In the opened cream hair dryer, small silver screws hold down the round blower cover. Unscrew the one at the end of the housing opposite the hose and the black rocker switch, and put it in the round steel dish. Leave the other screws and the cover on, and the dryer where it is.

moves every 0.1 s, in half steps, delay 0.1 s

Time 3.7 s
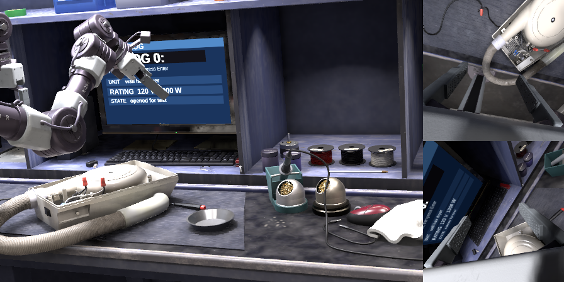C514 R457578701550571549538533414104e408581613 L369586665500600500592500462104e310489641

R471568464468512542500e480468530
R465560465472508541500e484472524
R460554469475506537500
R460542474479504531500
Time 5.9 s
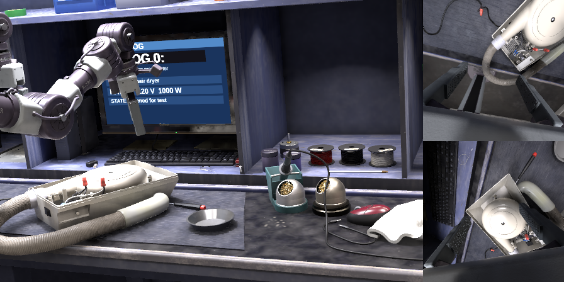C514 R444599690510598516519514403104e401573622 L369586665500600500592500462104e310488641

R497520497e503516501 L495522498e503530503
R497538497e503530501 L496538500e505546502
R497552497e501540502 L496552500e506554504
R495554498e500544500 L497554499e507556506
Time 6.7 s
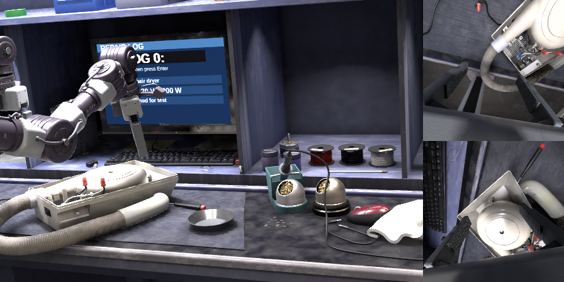C514 R444614690510598516519514403104e401587622 L369601665500600500592500462104e311502642

R497544499e504538500 L497546499e505552502
R497542499e503536501 L497544499e505550502
R497536497e503534503 L497538499e504548500
R497522497e504524505 L497522497e501538497
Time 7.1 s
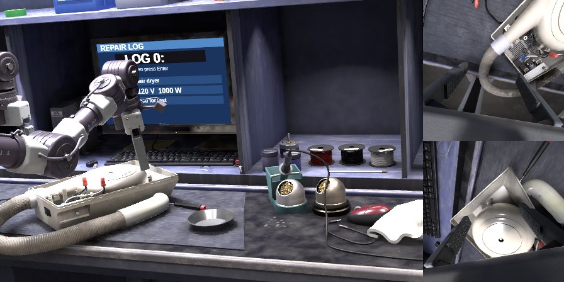C514 R444623690510598516519514403104e401596622 L369610665500600500592500462104e311511641

Re503510503
hold
hold
hold
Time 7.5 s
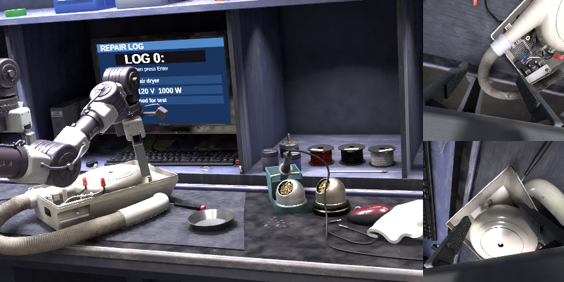C514 R444626690510598517519515403104e401600623 L369613665500600500592500462104e310515641

hold
R502500504498500501460
R504498509496500502460
R508496518494500502460
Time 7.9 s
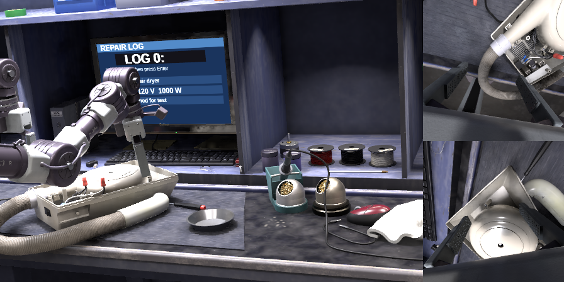C514 R444626691510598516519514403103e401599623 L369613665500600500592500462104e310515641

R510498524494500502460
R509498520497500503460
R506498513497500503460
R502498504498500501460
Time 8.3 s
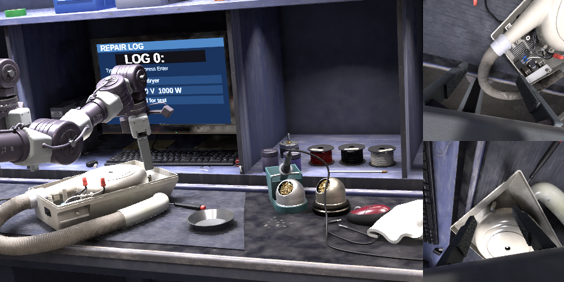C514 R447627695507599512518511402070e404587625 L369613665500600500592500462104e310515641

R497496499499500498460
R496498495502500499462
R494496496502500499500
hold
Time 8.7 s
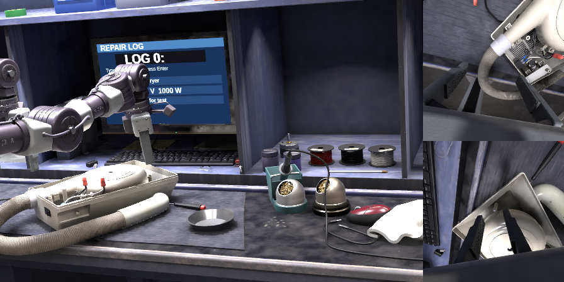C514 R447626696507599511518510402034e404581626 L369613664500600500592500462104e310515641

hold
hold
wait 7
R495498493
R494498492
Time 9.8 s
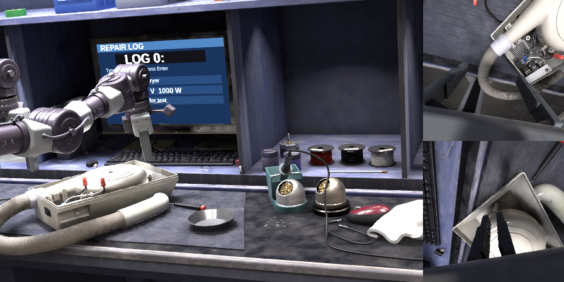C514 R447626696507599511518510402014e404582626 L369613665500600500592500462104e310515641

hold
R493498494
hold
hold
hold
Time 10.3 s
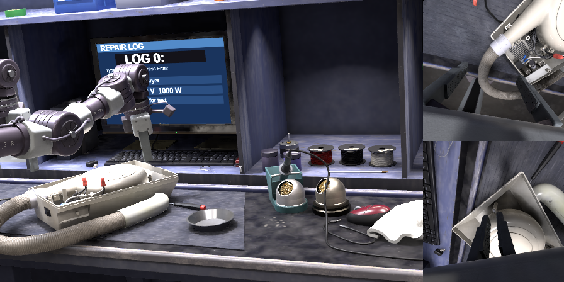C514 R447626696507599511518510402014e404583625 L369613665500600500592500462104e310515641

R497500497502496499486
R499502498501490497500
R503508501502484495500
R506512504503478492500
R505520502502480495500
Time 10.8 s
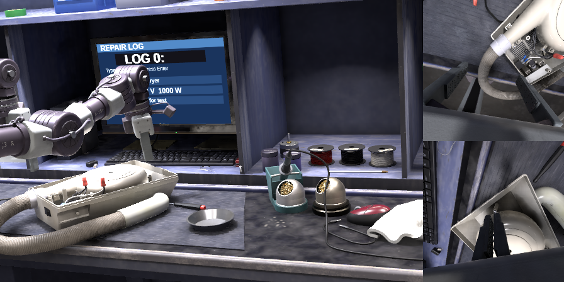C514 R448627697508599513524510404001e404583625 L369613665500600500592500462104e310515641

R503526501503486497500
R499530498501492497500
R496534495
R494524496
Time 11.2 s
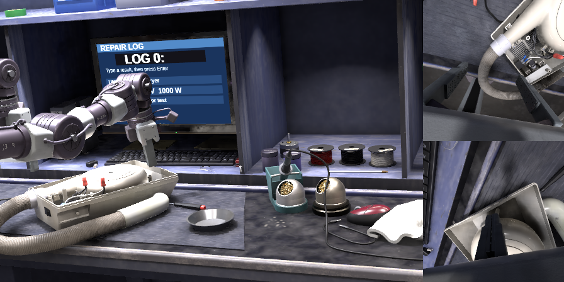C514 R450633698509598515535511407000e405585624 L369613665500600500592500462104e310515641

R494518496
hold
hold
hold
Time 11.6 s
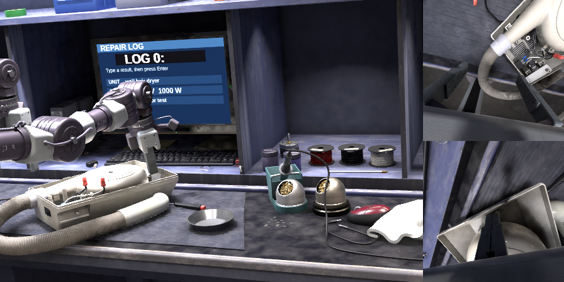C514 R450637698510598515535510407000e405587624 L369613665500600500592500462104e310515641

R495498493
hold
hold
R493500494
R493502494
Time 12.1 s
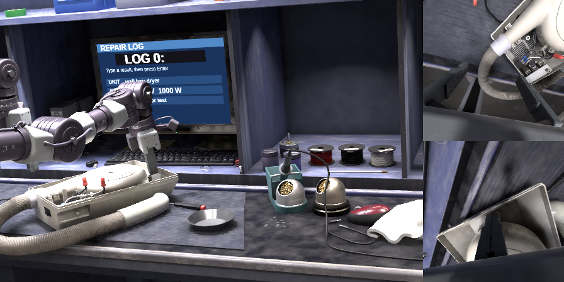C514 R450637698510598515535510407000e405587624 L369613665500600500592500462104e310515641

R493504494
R496498495
hold
hold
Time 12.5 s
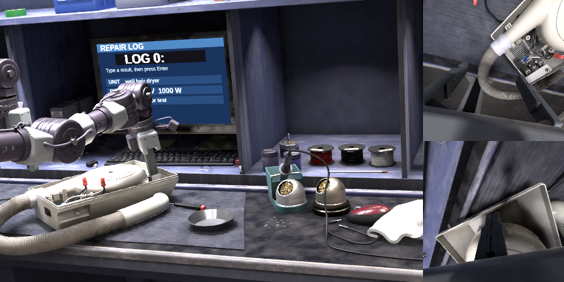C514 R450638698510598515535511407000e405587624 L369613664500600500592500462104e310515641

hold
hold
hold
R493494494502500499513
R493492494
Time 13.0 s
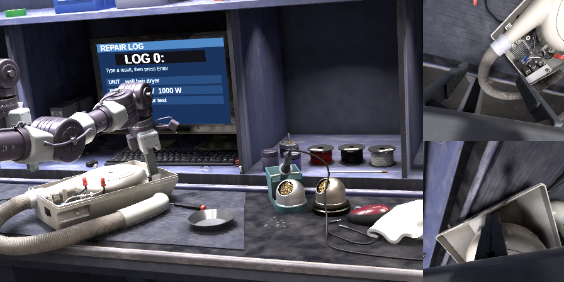C514 R450638698510598515535510407000e405587624 L369613665500600500592500462104e310515641

hold
hold
hold
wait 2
R495496493492518491500
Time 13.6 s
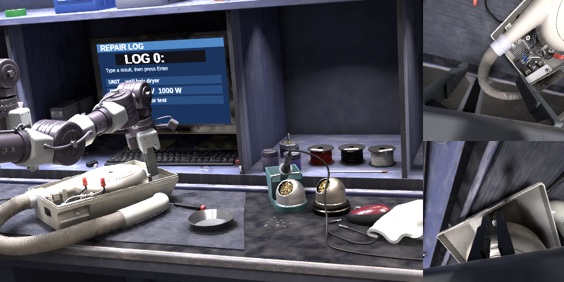C514 R449637698510598515535511407013e405588624 L369613665500600500592500462104e310515641

R494496492485536480503
R494496492489550479503
R495498489497550484496
R498500490500534491500
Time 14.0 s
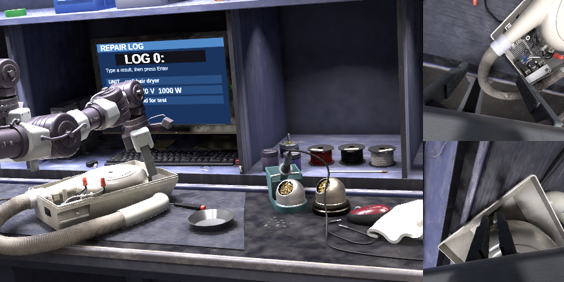C514 R449637697519598507521503402016e402585627 L369613664500600500592500462104e310515641

hold
R497498493
hold
hold
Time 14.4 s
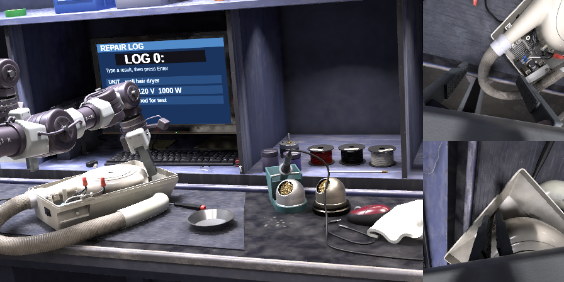C514 R450638697525597502501502400011e400584628 L369613664500600500592500462104e310515641

hold
hold
hold
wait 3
R494498492
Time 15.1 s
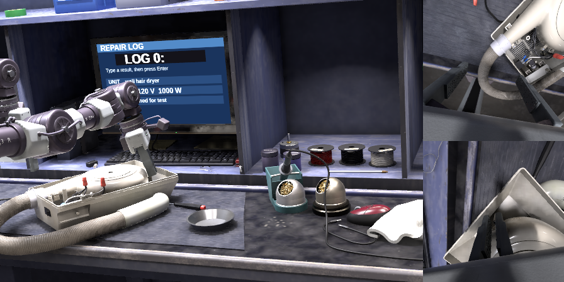C514 R450638697525597502501502400011e400584628 L369613665500600500592500462104e310515641

hold
hold
hold
R494498492502500499490
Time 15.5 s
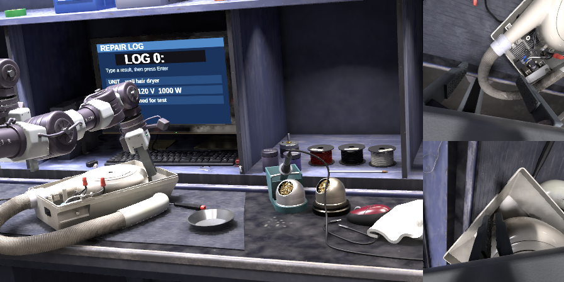C514 R450638697525597502502502400010e400585627 L369613665500600500592500462104e310515641

hold
R495498493
hold
hold
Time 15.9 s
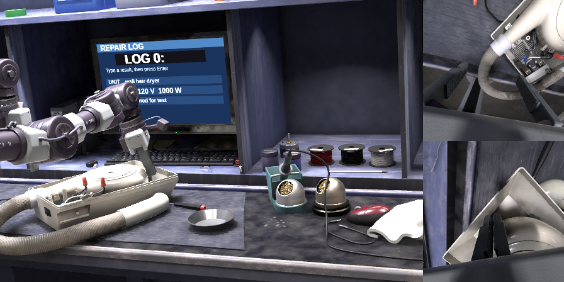C514 R450638697525597503502503400006e400588627 L369613665500600500592500462104e310515641

hold
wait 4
R496496495
R497496497
hold
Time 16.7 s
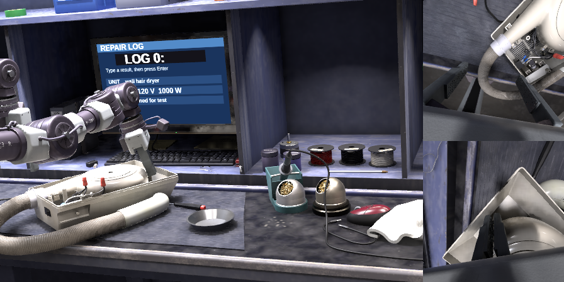C514 R450638697525597503502503400005e400587627 L369613665500600500592500462104e310515641

hold
hold
R496496500498468505500
R494498502495434509500
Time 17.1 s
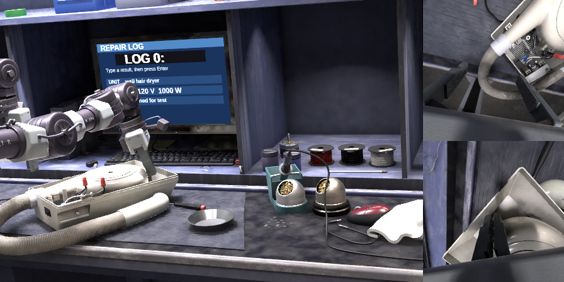C514 R450638697525597503502502400005e400586627 L369613664500600500592500462104e310515641

R493498503494416511500
R493498503495414509500
R492498501497414503500
R492496501499418503500e514478492
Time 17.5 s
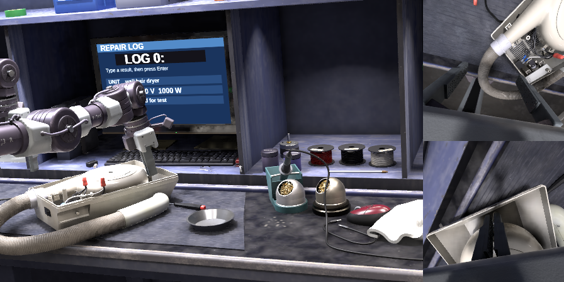C514 R449638698515598509549500413005e404581626 L369613664500600500592500462104e310515641

R493496499498444501500e505482496
R494496496500476500500
hold
R496496495
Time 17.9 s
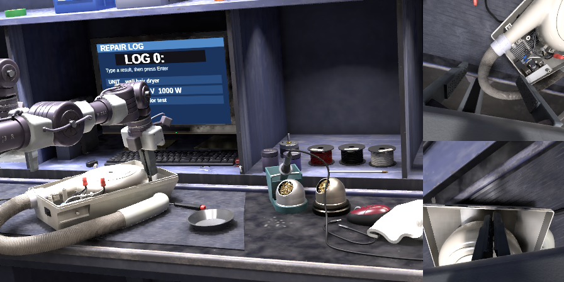C514 R448638699510599512578500438005e406579625 L369613665500600500592500462104e310515641

hold
R495498493
hold
R495498493500500500500
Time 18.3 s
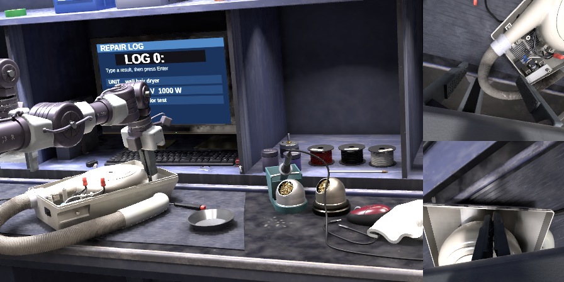C514 R448638699510599513579500438005e406579625 L369613664500600500592500462104e310515641

hold
R495498493500500500510
R495498493500500500505
hold
